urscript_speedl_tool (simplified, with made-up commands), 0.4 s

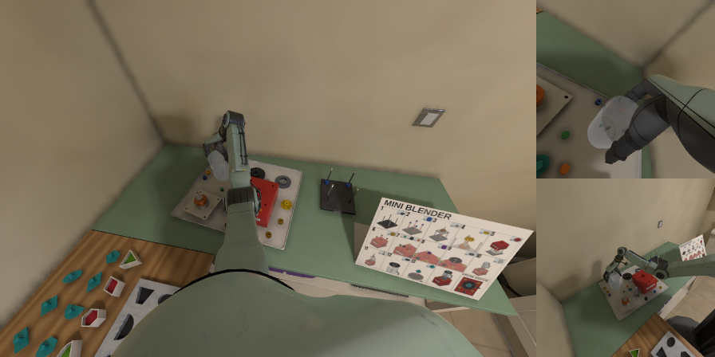R -254 619 674, 0 100 0, -89 0 46, 115, tips 19 -13 147, 31 122 150, 9 126 150, -14 48 79. Base. Head -29 49. Camera 773, 0 76 65, 100 0 0

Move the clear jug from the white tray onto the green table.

speedl(in_tool([0.001, -0.002, 0.018, 0.00, 0.00, 0.00]), a=5)
rq_move(0)
set_thumb([0.000, 0.000, 0.000])
set_index([-0.001, 0.006, -0.003])
set_middle([0.000, 0.000, 0.000])
set_ring([0.000, 0.000, 0.000])
set_base([0.000, 0.000, 0.000])
set_head([0.00, 0.00])
